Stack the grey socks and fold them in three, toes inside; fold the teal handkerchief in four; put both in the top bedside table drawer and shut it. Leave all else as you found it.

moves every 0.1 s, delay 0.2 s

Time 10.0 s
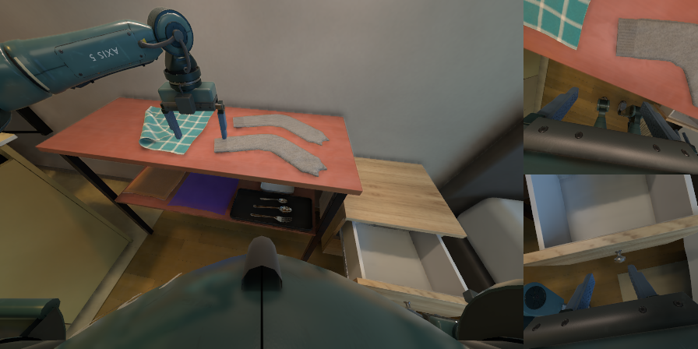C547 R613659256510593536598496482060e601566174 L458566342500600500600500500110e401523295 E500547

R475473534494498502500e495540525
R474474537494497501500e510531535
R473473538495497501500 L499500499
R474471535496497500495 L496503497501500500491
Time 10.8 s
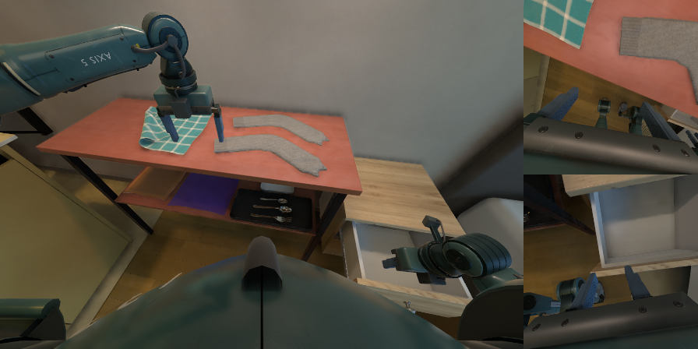C547 R591631283502598518600500491049e607586198 L455568340500600502600500500110e398523293 E500547

R476457524500497501500e529483556 L478511482505500500500
R477458523500497500495e533468558 L479511483504500500477
R479459522500498500500e524468556 L480510483504500500500
R480461521500498501496e507483554 L480509484504500500484
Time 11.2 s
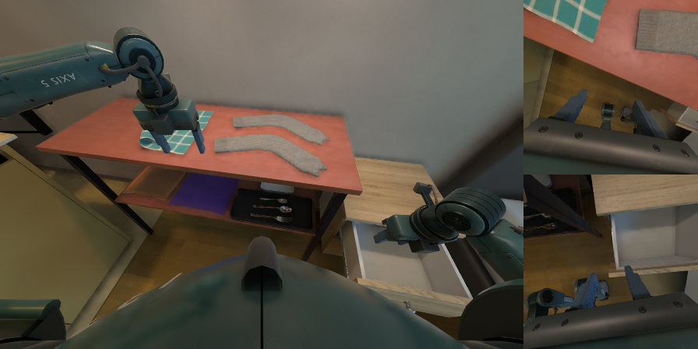C547 R581612293501598518600500494048e616584220 L447572332500600509600500500076e387526285 E500547

R479460522 L479510483504500500500
R477460523500498501500e489497558 L480510483504500500487
R478460524500498501500e494480555 L481509484504500500500
R480462522500498500500e499468547 L482508485504500500494
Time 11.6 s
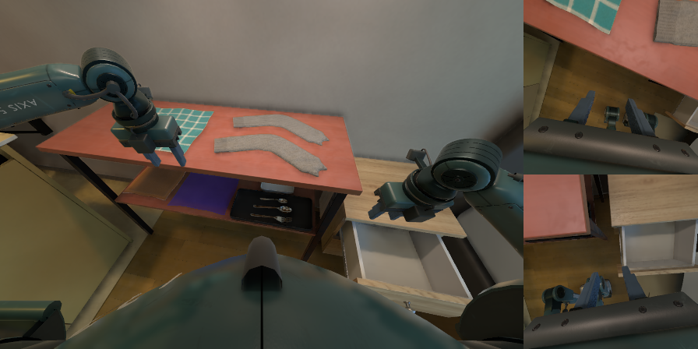C547 R572596302500598518600500497040e621576244 L438577325500599515600500500051e378529275 E500547

R485470517501498500500e499471534 L485507488503500500500
R489479511e499479521 L490505491502500500500
R495490506e499489510 L496503496
hold
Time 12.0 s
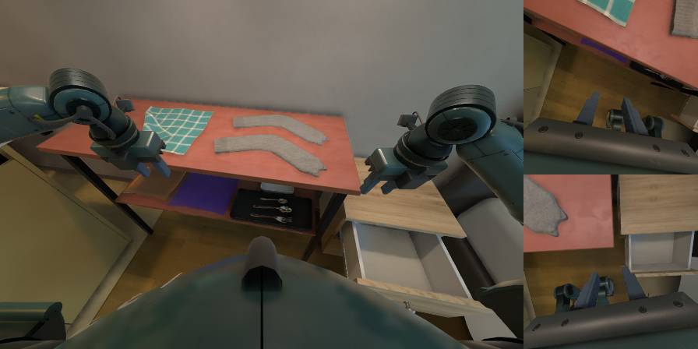C547 R564582310500598517600500500040e619566264 L431580320500598521600500500040e372531265 E500547

hold
hold
R500499500 L500499500
R500495500e500495500 L500495500e500495499
R500488500e500488500 L500488500e500488499
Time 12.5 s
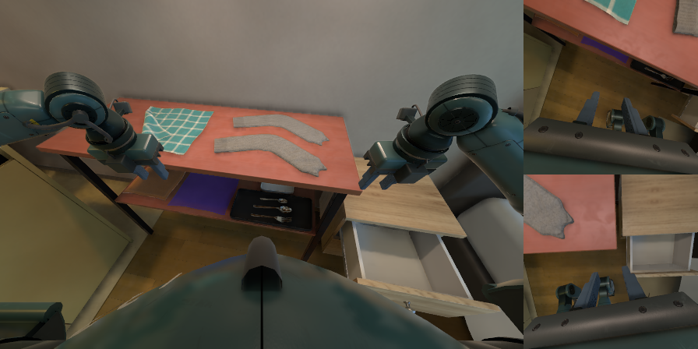C547 R563580311500598518600500500040e619564266 L431580319500598521600500500040e371532263 E500547

R500480500e500481500 L500480500e500481499
R500475500e499477502 L500475500e500477499
R500474500e499477503 L500474500e500478499
R500479500e500480501 L500478500e500480500
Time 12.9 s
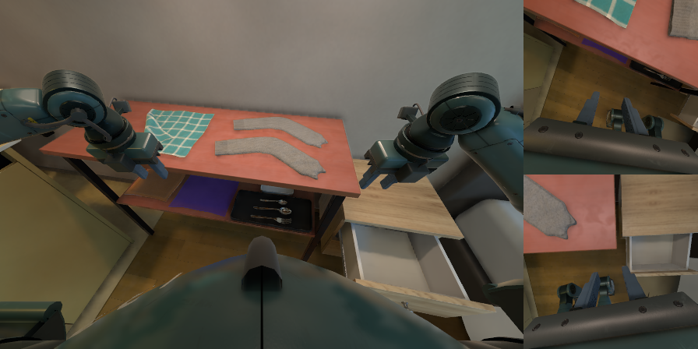C547 R563579311500598518600500500040e619563266 L431580319500598521600500500040e371531263 E500547

R500482500e500482500 L500482500e500482500
R500482500e500482499 L500483500e500482499
R500481500e500480500 L500481500e500481499
R500481500e500481500 L500481500e500481499
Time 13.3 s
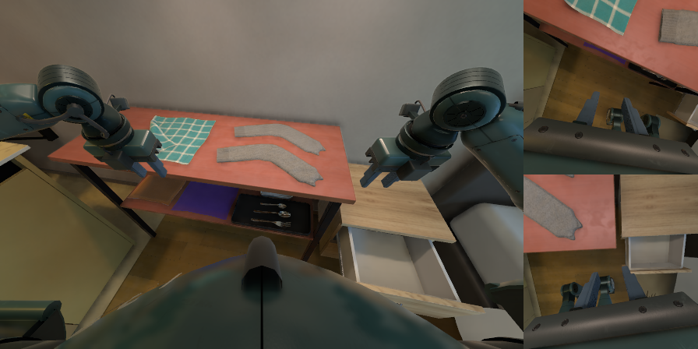C547 R563578311500598518600500500040e619563267 L430578319500598521600500500040e371531263 E500547

R500483500e500482499 L500483500e500482500
R500489500e501484496 L500489500e500483500
R500496500
hold
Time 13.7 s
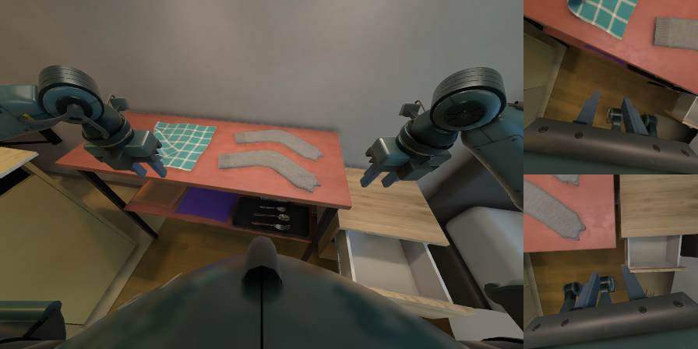C547 R563578311500598518600500500040e618562267 L430578319500598521600500500040e371530263 E500547

L500500500
hold
hold
B502501499
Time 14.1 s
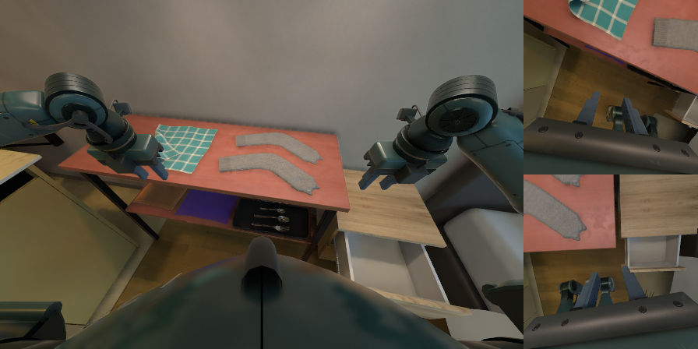C547 R563580311500598518600500500040e619563266 L431581319500598521600500500040e371531263 E500547

B511504493
B525509484
B539514475
B549518469
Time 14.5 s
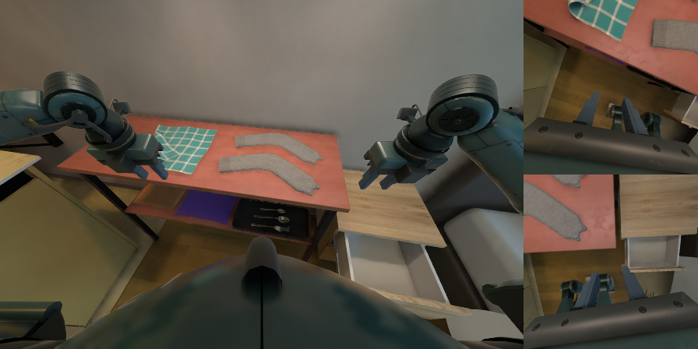C547 R563580311500598518600500500040e619563267 L430580319500598521600500500040e370532263 E500547

B554520466
B554519466
B550518468
B542515473
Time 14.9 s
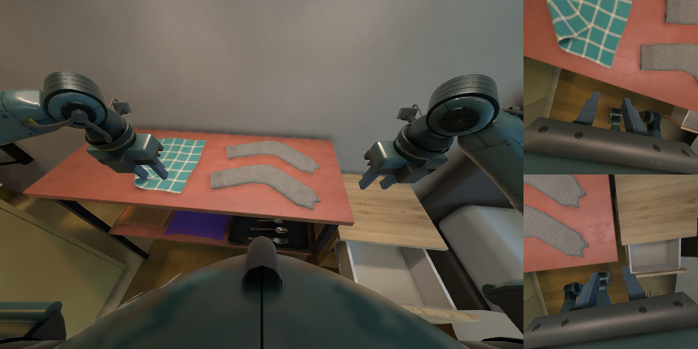C547 R563580311500598518600500500040e619563266 L431580319500598521600500500040e371531263 E500547

B529511481
B514505491
hold
hold
